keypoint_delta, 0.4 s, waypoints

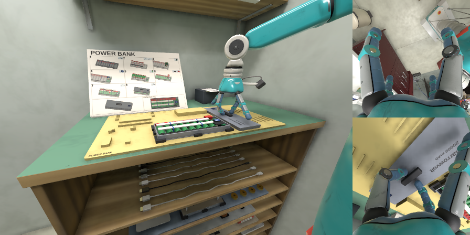R 197 145 449, 1 100 1, -95 1 -31, 24, tips 0 -19 123, 96 0 109, 0 19 123, -96 0 109. L -421 -256 -53, 0 100 0, 75 0 66, 126, tips 0 73 123, 73 0 123, 0 -73 123, -73 0 123. Base. Head -41 21. Camera 175, 0 35 94, 100 0 0

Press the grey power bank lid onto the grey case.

R501504501491499497507499502t500505500i500500501m500497500r499500500 B500500500 E500500
